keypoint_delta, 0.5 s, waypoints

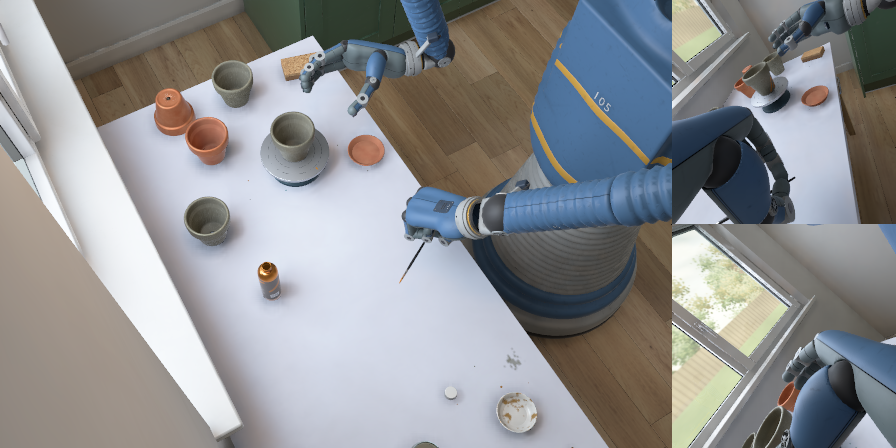R -18 1436 1128, -60 9 -79, -80 -5 60, 124, tips 26 0 198, 37 150 199, 7 150 199, -22 150 194. L 221 1533 781, 0 100 0, 84 0 -54, 0, tips 30 -65 175, 34 -86 177, 11 -72 104, -18 -68 92. Camera 1633, 0 89 47, 100 0 0

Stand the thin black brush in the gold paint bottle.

R502496503505502498496499501t500500500i500501500m500500500r500500500 L498494499506499498498499503t500498499i500501499m500500500r500501500
